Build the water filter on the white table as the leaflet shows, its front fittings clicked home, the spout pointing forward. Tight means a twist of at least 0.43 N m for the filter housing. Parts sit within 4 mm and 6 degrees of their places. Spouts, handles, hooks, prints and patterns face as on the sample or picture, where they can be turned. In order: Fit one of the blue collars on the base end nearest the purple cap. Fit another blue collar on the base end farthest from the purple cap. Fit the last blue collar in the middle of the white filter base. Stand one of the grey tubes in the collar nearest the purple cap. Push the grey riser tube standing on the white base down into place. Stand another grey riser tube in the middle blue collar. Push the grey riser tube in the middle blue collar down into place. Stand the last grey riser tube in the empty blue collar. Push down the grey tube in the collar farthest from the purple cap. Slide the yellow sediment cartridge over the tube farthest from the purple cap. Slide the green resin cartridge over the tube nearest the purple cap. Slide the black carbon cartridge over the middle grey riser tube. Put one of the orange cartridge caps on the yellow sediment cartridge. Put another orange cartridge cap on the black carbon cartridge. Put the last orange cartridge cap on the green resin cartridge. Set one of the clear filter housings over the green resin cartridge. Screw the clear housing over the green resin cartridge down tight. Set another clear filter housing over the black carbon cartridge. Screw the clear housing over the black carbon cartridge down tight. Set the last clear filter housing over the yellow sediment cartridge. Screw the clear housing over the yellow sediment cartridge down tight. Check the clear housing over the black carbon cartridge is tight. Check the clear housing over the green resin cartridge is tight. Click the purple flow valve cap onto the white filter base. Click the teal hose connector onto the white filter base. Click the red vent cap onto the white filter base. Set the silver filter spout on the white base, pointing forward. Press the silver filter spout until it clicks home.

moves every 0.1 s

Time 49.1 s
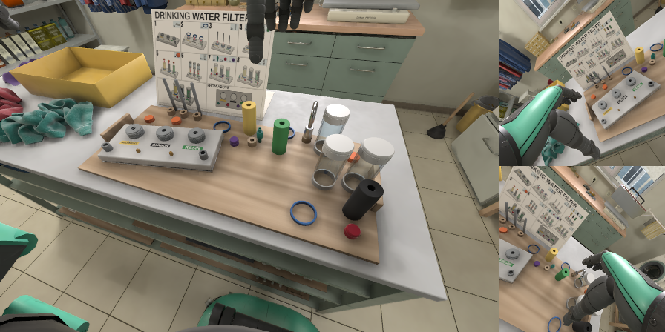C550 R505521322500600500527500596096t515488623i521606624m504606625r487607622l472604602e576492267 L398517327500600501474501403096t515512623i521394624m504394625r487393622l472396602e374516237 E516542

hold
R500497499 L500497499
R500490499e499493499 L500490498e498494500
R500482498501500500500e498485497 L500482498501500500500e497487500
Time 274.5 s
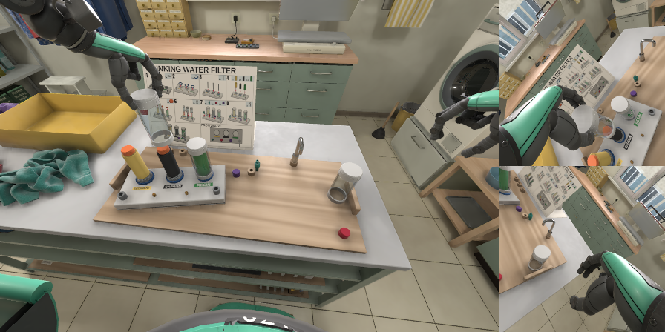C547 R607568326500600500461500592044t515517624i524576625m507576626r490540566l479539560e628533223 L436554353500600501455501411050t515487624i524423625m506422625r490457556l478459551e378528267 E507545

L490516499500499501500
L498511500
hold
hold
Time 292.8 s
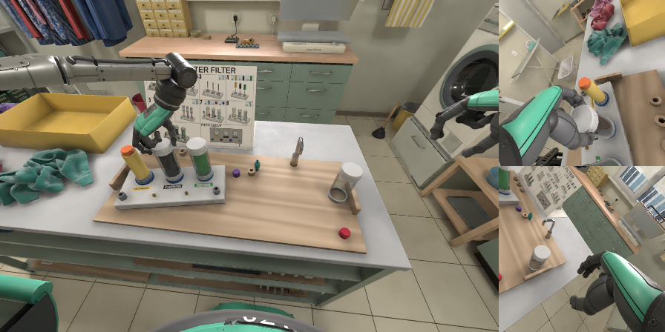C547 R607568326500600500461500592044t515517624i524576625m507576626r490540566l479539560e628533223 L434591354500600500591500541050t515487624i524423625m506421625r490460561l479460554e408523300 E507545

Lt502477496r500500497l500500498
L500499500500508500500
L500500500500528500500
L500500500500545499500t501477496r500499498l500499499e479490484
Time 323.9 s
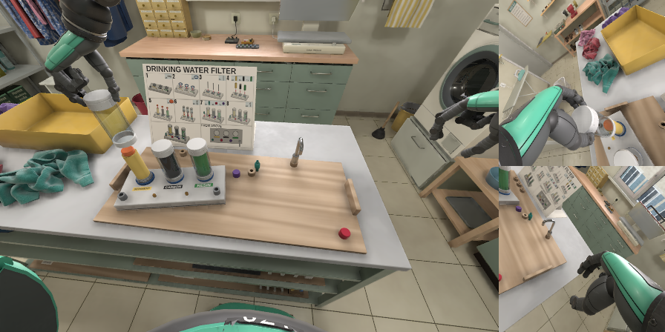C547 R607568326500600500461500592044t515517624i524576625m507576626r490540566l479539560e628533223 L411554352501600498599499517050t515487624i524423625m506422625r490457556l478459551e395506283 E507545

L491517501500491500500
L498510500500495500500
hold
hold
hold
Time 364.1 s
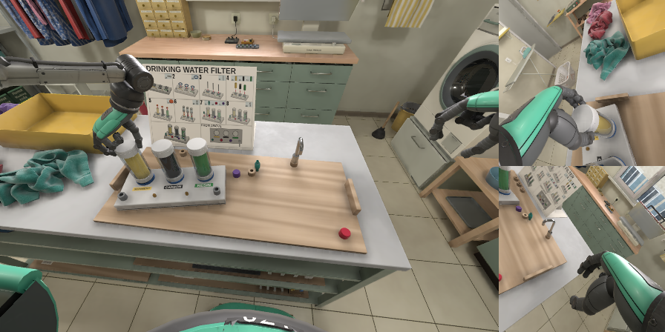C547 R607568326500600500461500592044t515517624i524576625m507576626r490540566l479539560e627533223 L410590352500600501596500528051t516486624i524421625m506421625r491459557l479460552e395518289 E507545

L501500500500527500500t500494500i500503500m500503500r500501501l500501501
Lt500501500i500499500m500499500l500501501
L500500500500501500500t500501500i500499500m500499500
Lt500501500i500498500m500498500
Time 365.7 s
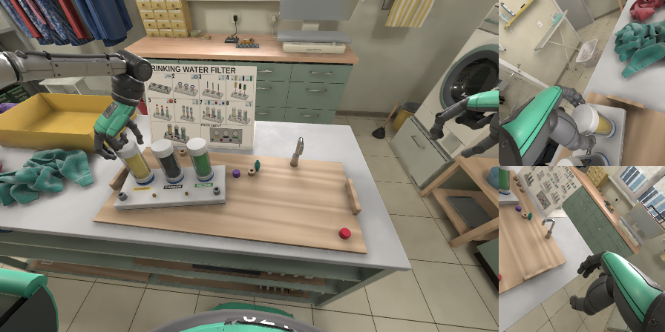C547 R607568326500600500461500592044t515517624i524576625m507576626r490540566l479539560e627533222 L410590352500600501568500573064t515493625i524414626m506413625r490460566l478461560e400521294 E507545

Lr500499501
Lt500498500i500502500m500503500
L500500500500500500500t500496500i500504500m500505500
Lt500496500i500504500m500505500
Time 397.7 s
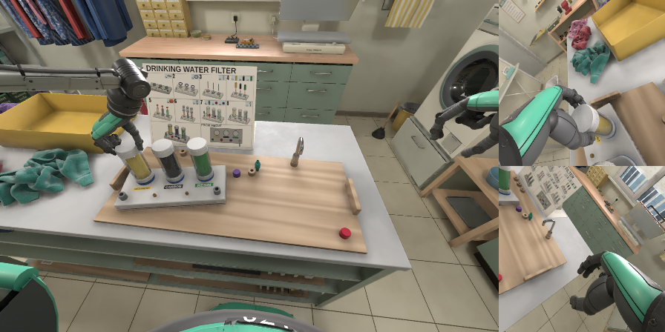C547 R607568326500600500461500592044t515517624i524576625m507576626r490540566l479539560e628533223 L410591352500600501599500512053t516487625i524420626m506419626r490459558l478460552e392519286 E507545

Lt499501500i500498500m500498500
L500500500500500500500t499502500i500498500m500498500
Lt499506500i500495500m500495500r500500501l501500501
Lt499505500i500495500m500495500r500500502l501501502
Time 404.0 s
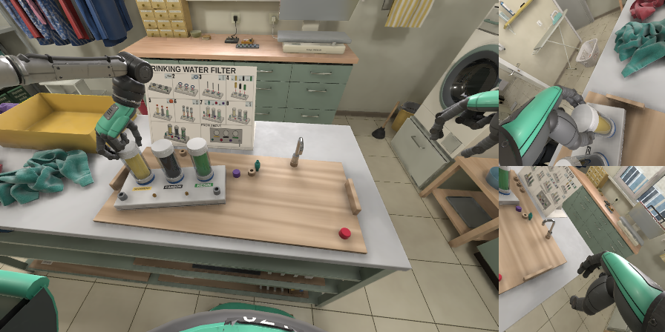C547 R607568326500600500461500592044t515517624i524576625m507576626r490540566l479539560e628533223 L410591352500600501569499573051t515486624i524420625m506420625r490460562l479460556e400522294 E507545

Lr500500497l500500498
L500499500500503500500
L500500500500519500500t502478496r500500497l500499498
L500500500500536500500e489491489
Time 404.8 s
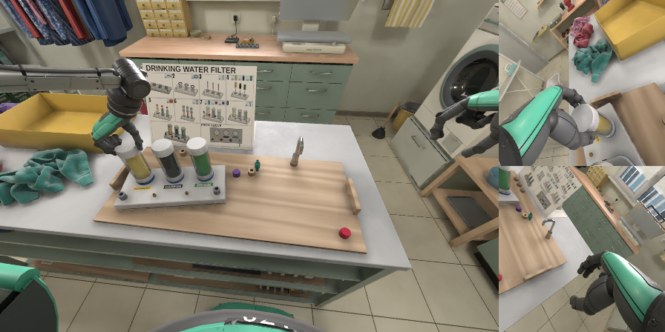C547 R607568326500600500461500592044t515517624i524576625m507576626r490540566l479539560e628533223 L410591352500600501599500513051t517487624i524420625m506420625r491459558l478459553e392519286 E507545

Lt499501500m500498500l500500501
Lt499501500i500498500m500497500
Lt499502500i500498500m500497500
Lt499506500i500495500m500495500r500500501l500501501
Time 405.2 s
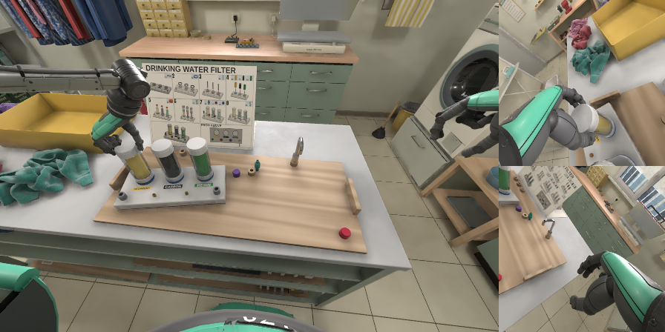C547 R607568326500600500461500592044t515517624i524576625m507576626r490540566l479539560e627533223 L410591352500600501599500513056t516488625i524418625m506417625r491460559l478459553e392519286 E507545

Lt499505500r500500502l500500502
Lt500503500m500498500r500502503
Lr500500502l500500502
L500500500500497500500r500500502
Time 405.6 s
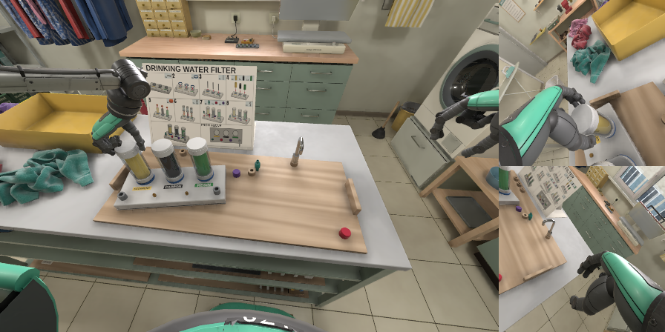C547 R607568326500600500461500592044t515517624i524576625m507576626r490540566l479539560e628533223 L410591352500600501599500513064t515493625i524414625m506414625r491461562l478459556e392519286 E507545

L500499500500481500500r499499504l501501503
L500499500500464500500r500500502l500500502e518501518
L500500501500456500500r500500502l500500502
L500500501499457500500r500500502l500500501
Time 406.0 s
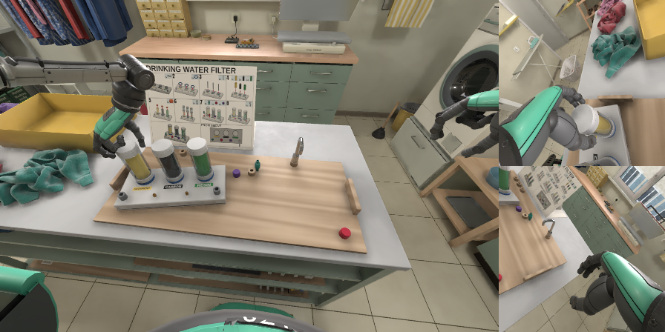C547 R607568326500600500461500592044t515517624i524576625m507576626r490540566l479539560e628533223 L410591352500600502584499555064t516493625i524414625m506414625r490460564l478460558e398520292 E507545

L500500500499473500500l501501501
Ll501501501
hold
Lt499498500i500503500m500503500
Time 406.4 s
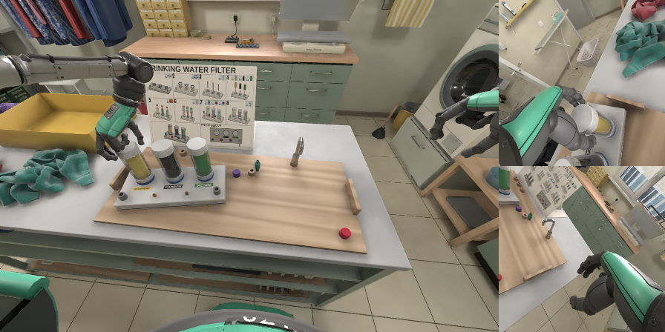C547 R607568326500600500461500592044t515517624i524576625m507576626r490540566l479539560e628533223 L410591352500600501568500573064t516493625i524414625m506414625r490460566l479461559e400522294 E507545

Lt499496500i500505500m500505500
Lm500505500
Lt500496500i500505500m500505500
Lt500496500i500505500m501500500
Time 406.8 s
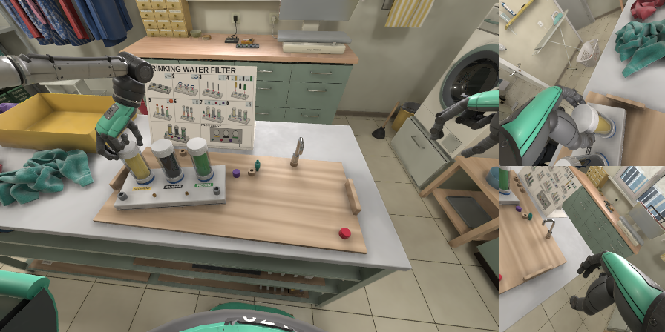C547 R607568326500600500461500592044t515517624i524576625m507576626r490540566l479539560e628533223 L410591352500600501569500573055t515489625i524419625m506419625r490460566l479461559e400522294 E507545

Lt500496500i500505500
Lt500501500i499500500m500499500
Lt501493499i499504499m500505499r500499499l500500499
Lt501485498i499508499m499509498r500500497l500500497
Lt501478497i499512499m500512498
Lr500500497
Lt501478496i499513498m500512497r500500497l501499498
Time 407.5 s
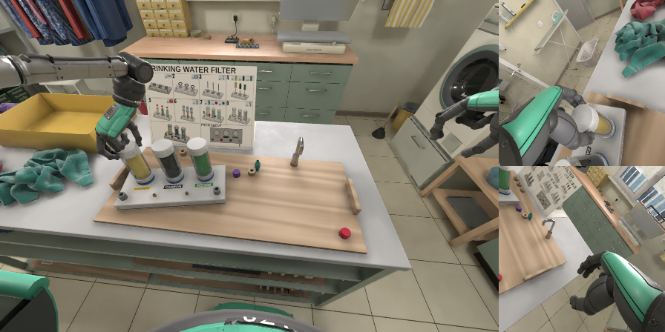C547 R607568326500600500461500592044t515517624i524576625m507576626r490540566l479539560e628533223 L410591352500600501569500573051t515486624i524421626m506420625r490460563l479461557e400522294 E507545

Lr500500497l501499498
Lm500512497r500500497l501499498
Lr500500497l500500498
L500499500500503500500
L500499500500519500500r500499497l500500498e495492494
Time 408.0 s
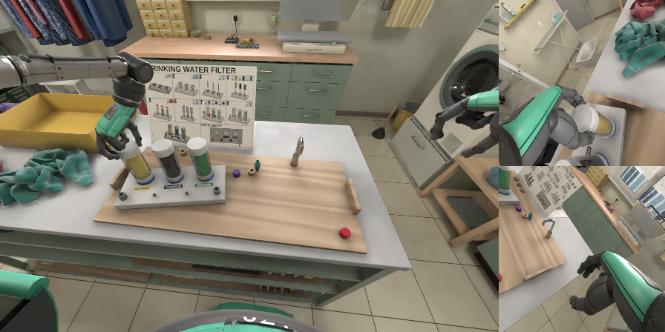C547 R607568326500600500461500592044t515517624i524576625m507576626r490540566l479539560e628533223 L410591352500600501570500572050t515486624i524421625m506420625r490460559l479460554e400522294 E507545

L500500500500536500500
L500500500500544500500
L501500499500543500500t501483498i499509499m500509499l500499499
L501500499500527500500t500494500i500503500m500503500l500499500
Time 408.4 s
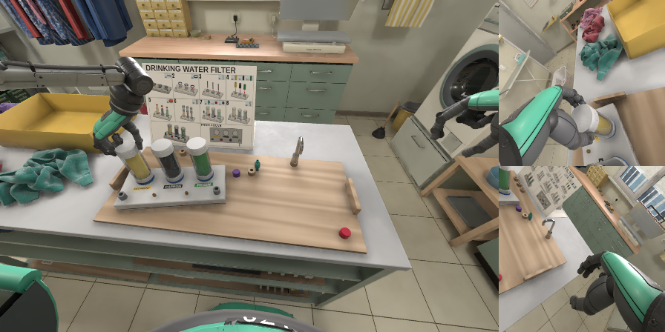C547 R607568326500600500461500592044t515517624i524576625m507576626r490540566l479539560e627533223 L410591352500600501598500521051t515486624i524421625m507420625r490459557l479460552e393519287 E507545

L501500500500510500500t500501500i500499500m500499500r500500501l500500501
Lt499501500i500499500m500499500
Lt499502500i500498500m500498500
Lt499502500i500498500m500498500
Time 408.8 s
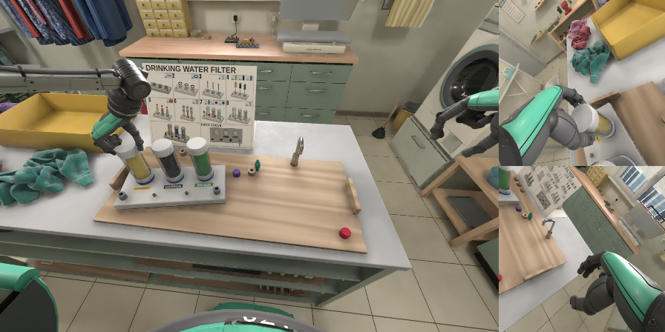C547 R607568326500600500461500592044t515517624i524576625m507576626r490540566l479539560e627533223 L410591352500600501599500512055t516488625i524419625m506418625r491459558l478459553e392519286 E507545

Lt499506500i500495500m500495500r500500501l500501501
Lt500504500i499495500m500494500r500500503l501502503
Li499497500m500497500r500500504
Ll501501503
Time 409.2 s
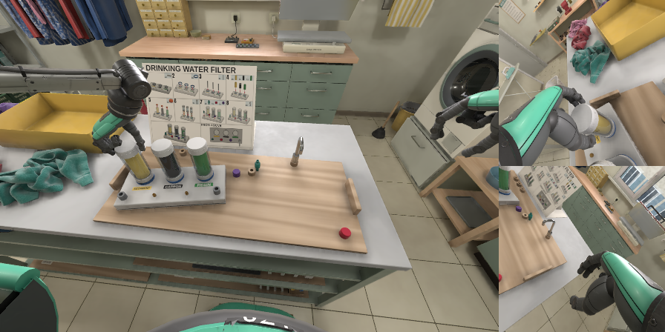C547 R607568326500600500461500592044t515517624i524576625m507576626r490540566l479539560e628533223 L410591352500600501599500512064t515492625i524414625m506412625r491460561l479461555e392519286 E507545

L499499500500496500500m500501500l500500502
L499499500500480500500m500501500r499500502l500500502e510499510
L499499500500464500500
L500500500500456500500r500500502l500500502e520503519
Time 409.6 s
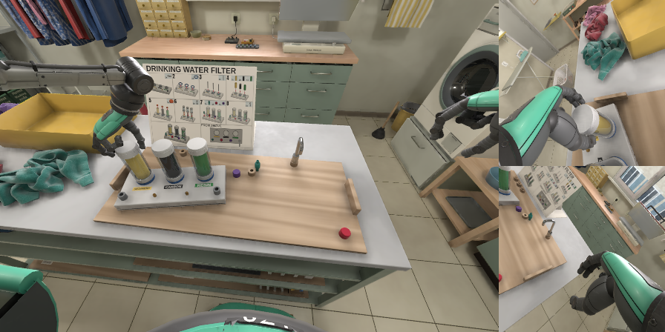C547 R607568326500600500461500592044t515517624i524576625m507576626r490540566l479539560e628533223 L410591352500600501592500539064t515493625i524414625m506413625r490460563l479461558e396520290 E507545

L500501500500457500500r500500502
L500499500500473500500r500500502
L500499500
Lr500500501
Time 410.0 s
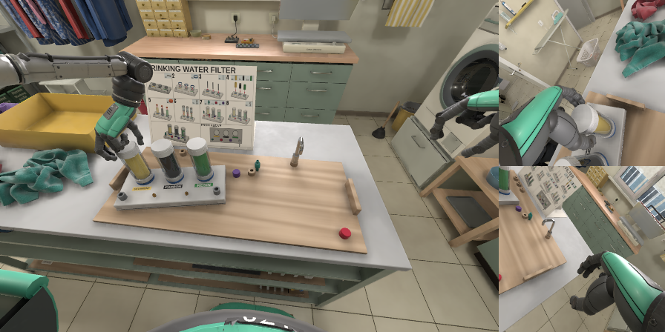C547 R607568326500600500461500592044t515517624i524576625m507576626r490540566l479539560e628533222 L410591352500600501568500573064t515493625i524414625m506413625r490460565l479461559e400521294 E507545

Lt500498500i500502500m500503500
Lt500496500i500505500m500505500
Lm500505500
Lt500496500i500505500m500505500
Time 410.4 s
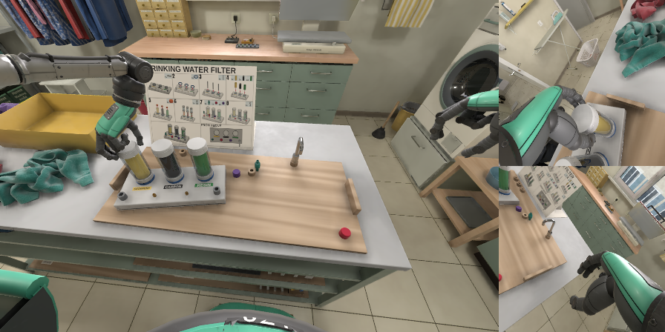C547 R607568326500600500461500592044t515517624i524576625m507576626r490540566l479539560e627533223 L410591352500600501568500573057t515490625i524418625m506417625r490460566l479461559e400521294 E507545

Lt500496500i500505500m500505500
Lt500496500i500505500m500500499
Lt499500500i500501500m500501500
Lt500492499i500503499m500504499r500500499l500499499
Lt501483498i499507499m500509499r500500497l501499498
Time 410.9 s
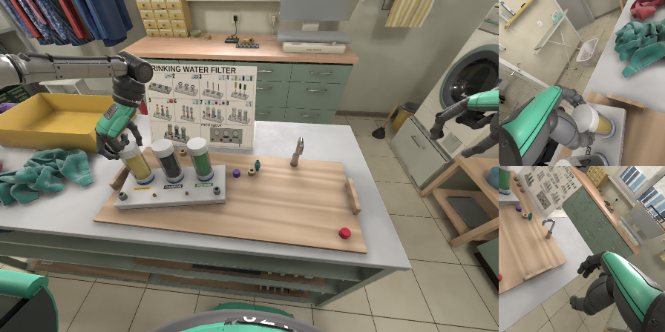C547 R607568326500600500461500592044t515517624i524576625m507576626r490540566l479539560e628533223 L410591352500600501569500573053t515487624i524420625m506419625r490460565l478461559e400521294 E507545

Lt501478497i499511499m500511498l501499497
Lr500500497
Lt501478496i499513498m499513497r500500497l500500498
Lr500500497l500500498
Lr500500497l500500498
Lr500500497l500499498
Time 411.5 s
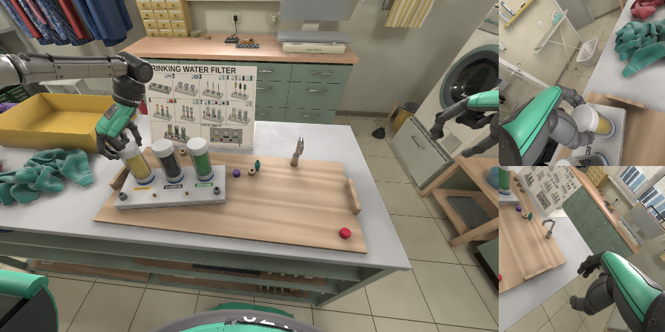C547 R607568326500600500461500592044t515517624i524576625m507576626r490540566l479539560e628533223 L410591352500600501569500573050t515486625i524421625m506420625r490460560l479460555e401521294 E507545

L500499500500503500500
L500500500500519500500m500512497r500499497l500499498
L500500500500536500500
L500500499500544500500e482492482
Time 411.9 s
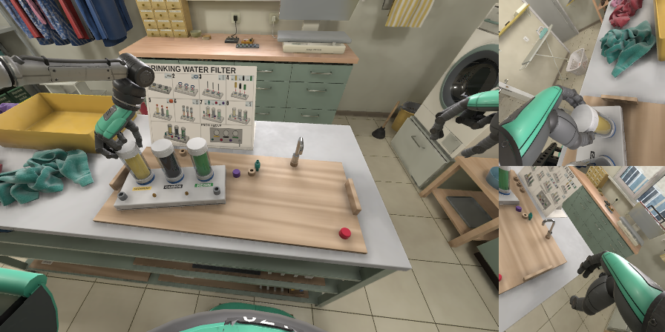C547 R607568326500600500461500592044t515517624i524576625m507576626r490540566l479539560e627533223 L410591352500600501586500551050t516486625i523421625m506421625r490459557l478459552e397520291 E507545

L501500499500543500500t500483497i499509499m500509498l500499499
L501500499500527500500t500494500i500503500m500503500l500499500
Lt499500500i500499500m500499500r500500501l500500501
L501500500500501500500t499501500i500499500m500498500
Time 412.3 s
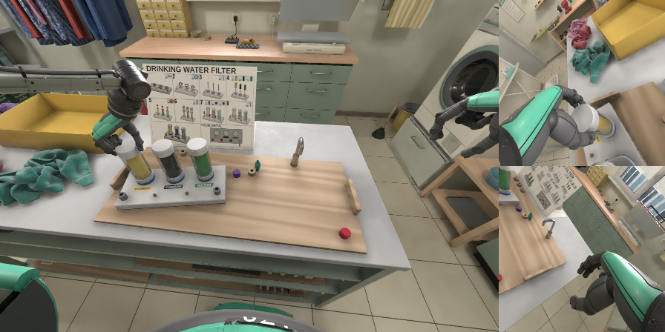C547 R607568326500600500461500592044t515517624i524576625m507576626r490540566l479539560e628533223 L410592352500600501599500513053t517487625i524420625m506420625r490459557l478458552e392519286 E507545

L501500500t499501500i500498500m500498500
Lt499502500i500498500m500498500
Lt499506500i500495500m500495500r500500501l500501501
Lt499505500i500495500r500500503l501502503
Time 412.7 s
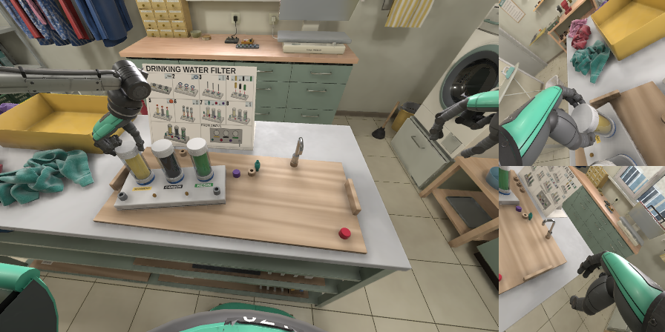C547 R607568326500600500461500592044t515517624i524576625m507576626r490540566l479539560e628533223 L410592352500600501599500512058t516490625i524417625m506416625r490459558l478459553e392519286 E507545

Li500497500m500497500r500500504l500501502
hold
L500499500500497500500l500500502
L499499500500481500500r500500502
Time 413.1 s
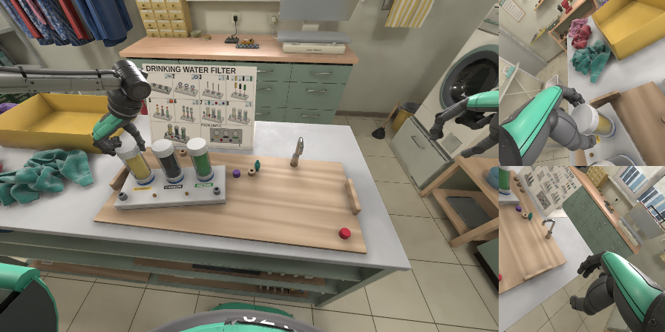C547 R607568326500600500461500592044t515517624i524576625m507576626r490540566l479539560e628533223 L410592352500600501599500514065t515493625i524413625m506413625r490459562l478460555e392519286 E507545

L499500500500463500500e518502518
L500500501500455500500r500500502l501500502
L500499501500458500500r500500502
L500499500500474500500l500500502
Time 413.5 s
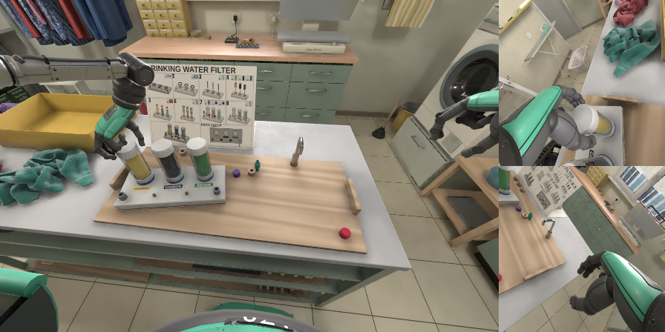C547 R607568326500600500461500592044t515517624i524576625m507576626r490540566l479539560e627533222 L410591352500600501574499567065t515493625i524413625m506413625r490459564l479461558e399521293 E507545

L500500499500491500500r500500502
Lr500501501l500500501
Lt500498500i500503500m500503500
Lt500496500i500505500m500505500
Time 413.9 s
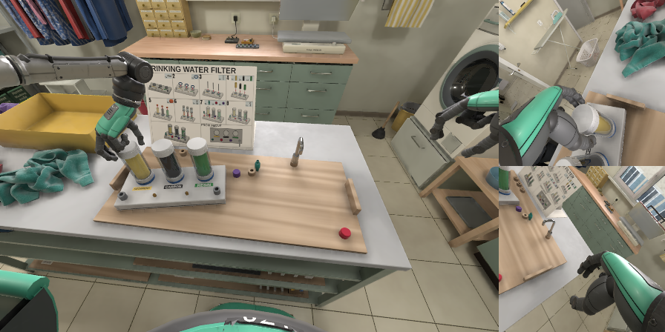C547 R607568326500600500461500592044t515517624i524576625m507576626r490540566l479539560e628533223 L410591352500600501568499573064t515493625i524414625m506414625r490460566l478461559e400522294 E507545

Li500505500
Lt500496500i500505500m501505500
Lt500496500i500505500m501505500
Li500499500m500501500
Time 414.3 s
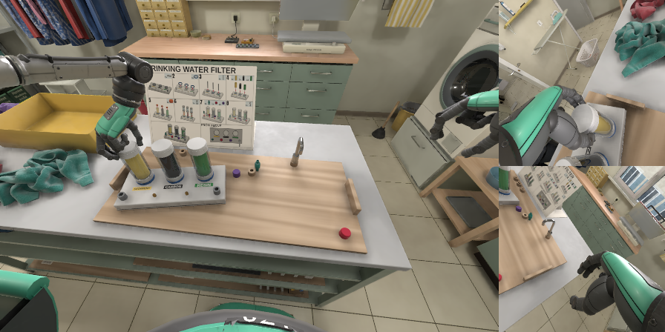C547 R607568326500600500461500592044t515517624i524576625m507576626r490540566l479539560e628533223 L410591352500600501569499573054t515488625i524419625m506419626r490460566l479461559e400522294 E507545

Lt500501500i500499500m500499500
Lt500493499i500504500m500504499
Lt501485498i499509499m500509498r500500497l500500498
Lt501478496i499512498m500512497l501500497
Lt501480497i499511499
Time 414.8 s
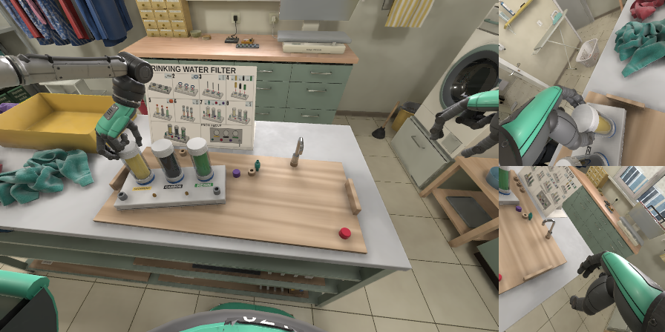C547 R607568326500600500461500592044t515517624i524576625m507576626r490540566l479539560e628533223 L410591352500600501569499573051t515486624i524420625m506420625r491460564l479461558e400522294 E507545

Lt501478496i499512498m500513497r500500497l501499498
Li499512499l500500498
Lr500500497l500500498
Lr500500497l500500498
